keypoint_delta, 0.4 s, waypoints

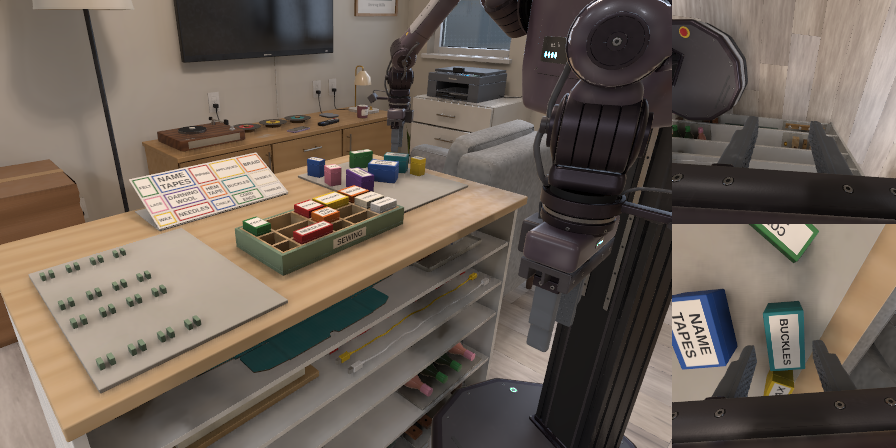R 193 374 1437, 0 100 0, 32 0 95, 57. L 229 299 401, 0 100 0, -72 0 -69, 51. Base. Camera 467, 0 41 91, 100 0 0

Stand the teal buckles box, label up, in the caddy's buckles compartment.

R500532500500501501501501501 L500500500 B500500500
